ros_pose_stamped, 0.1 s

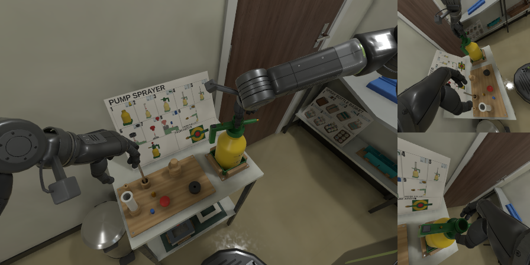R 483 -159 254, 0 0 -100, 71 -70 0, 43, tips 15 18 124, 24 75 125, 6 75 125, -10 41 63, -21 39 56. L 438 223 301, 0 -1 -100, -35 94 -1, 44, tips 15 -17 124, 24 -76 125, 6 -76 125, -10 -40 66, -22 -39 59. Base. Camera 165 182 703, 55 -33 -76, -48 -88 3
right_pose: {position: {x: 0.4832, y: -0.1588, z: 0.2542}, orientation: {x: 0.923, y: 0.384, z: -0.003, w: 0.001}}
right_gripper: {position: 0.0425}
right_thumb: {thumb_x: 0.0148, thumb_y: 0.0175, thumb_z: 0.1239}
right_index: {index_x: 0.0240, index_y: 0.0751, index_z: 0.1250}
right_middle: {middle_x: 0.0058, middle_y: 0.0750, middle_z: 0.1247}
right_ring: {ring_x: -0.0098, ring_y: 0.0407, ring_z: 0.0629}
right_little: {little_x: -0.0212, little_y: 0.0392, little_z: 0.0561}
left_pose: {position: {x: 0.4376, y: 0.2225, z: 0.3010}, orientation: {x: 0.179, y: -0.984, z: 0.003, w: 0.000}}
left_gripper: {position: 0.0439}
left_thumb: {thumb_x: 0.0149, thumb_y: -0.0175, thumb_z: 0.1244}
left_index: {index_x: 0.0239, index_y: -0.0764, index_z: 0.1254}
left_middle: {middle_x: 0.0063, middle_y: -0.0765, middle_z: 0.1252}
left_ring: {ring_x: -0.0099, ring_y: -0.0402, ring_z: 0.0664}
left_little: {little_x: -0.0217, little_y: -0.0390, little_z: 0.0594}
base: {forward: 0.0000, left: 0.0000, turn_left: 0.000}

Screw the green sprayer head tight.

right_pose: {position: {x: 0.4829, y: -0.1591, z: 0.2543}, orientation: {x: 0.798, y: 0.603, z: 0.001, w: 0.001}}
right_gripper: {position: 0.0419}
right_thumb: {thumb_x: 0.0153, thumb_y: 0.0184, thumb_z: 0.1239}
right_index: {index_x: 0.0240, index_y: 0.0752, index_z: 0.1250}
right_middle: {middle_x: 0.0058, middle_y: 0.0749, middle_z: 0.1247}
right_ring: {ring_x: -0.0098, ring_y: 0.0407, ring_z: 0.0649}
right_little: {little_x: -0.0213, little_y: 0.0393, little_z: 0.0573}
left_pose: {position: {x: 0.4378, y: 0.2226, z: 0.3005}, orientation: {x: 0.179, y: -0.984, z: 0.002, w: 0.001}}
left_thumb: {thumb_x: 0.0148, thumb_y: -0.0178, thumb_z: 0.1244}
left_index: {index_x: 0.0239, index_y: -0.0766, index_z: 0.1254}
left_ring: {ring_x: -0.0099, ring_y: -0.0402, ring_z: 0.0666}
left_little: {little_x: -0.0214, little_y: -0.0389, little_z: 0.0591}
base: {forward: -0.0001, left: 0.0000, turn_left: 0.000}
